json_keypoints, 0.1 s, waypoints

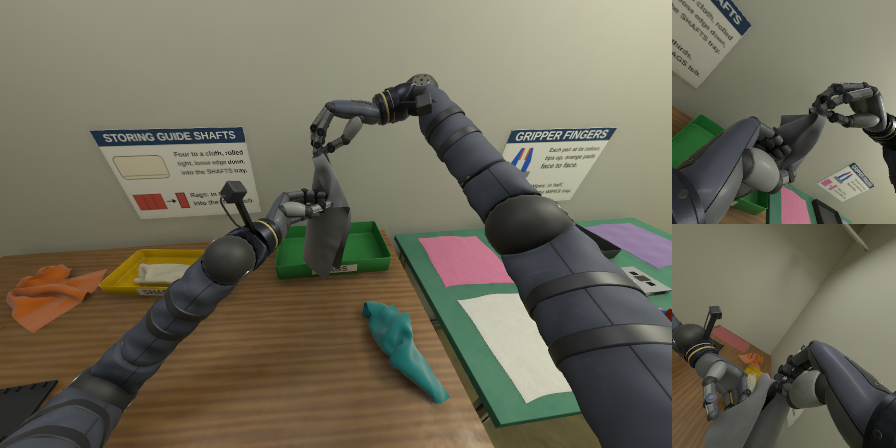R 615 29 1249, -9 57 -82, -4 82 58, 0, tips 16 46 122, 23 57 126, 4 52 124, -13 49 121, -28 50 110. L 567 27 1157, 41 -91 -4, -91 -41 0, 18, tips 15 -30 124, 21 -64 125, 4 -63 125, -13 -63 122, -28 -65 110. Base. Head 0 34. Camera 139 0 1386, 83 0 -56, 0 -100 0
{"right": {"points": [626.2, -39.2, 1347.1, 615.6, 21.1, 1243.4, 614.9, 37.4, 1254.9], "thumb": [16.3, 45.8, 121.9], "index": [22.5, 56.7, 126.2], "middle": [3.6, 52.4, 124.0], "ring": [-12.9, 48.5, 121.1], "little": [-28.1, 50.4, 109.5]}, "left": {"points": [518.0, 135.8, 1161.1, 550.0, 18.7, 1156.8, 584.9, 34.5, 1156.6], "thumb": [15.2, -30.0, 124.1], "index": [20.6, -63.6, 125.0], "middle": [4.0, -63.0, 125.3], "ring": [-12.6, -63.3, 121.7], "little": [-28.0, -65.2, 109.6]}, "base": [0.0, 0.0, 0.000], "head": [-0.001, 0.594]}

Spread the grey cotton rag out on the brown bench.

{"right": {"points": [625.5, -39.5, 1346.8, 614.9, 20.8, 1243.1, 614.2, 37.1, 1254.6], "thumb": [19.2, 70.0, 108.8], "index": [19.7, 37.5, 117.7], "middle": [4.4, 46.4, 120.9], "ring": [-12.9, 49.1, 121.6], "little": [-27.9, 51.4, 109.5]}, "left": {"points": [516.1, 135.2, 1161.0, 557.7, 22.2, 1156.6, 577.4, 31.5, 1156.5], "thumb": [16.7, -46.9, 119.1], "index": [20.6, -56.7, 123.0], "middle": [4.1, -58.6, 123.8], "ring": [-12.6, -59.3, 121.7], "little": [-28.0, -61.3, 109.6]}, "base": [0.6, 0.0, 0.001], "head": [-0.001, 0.596]}
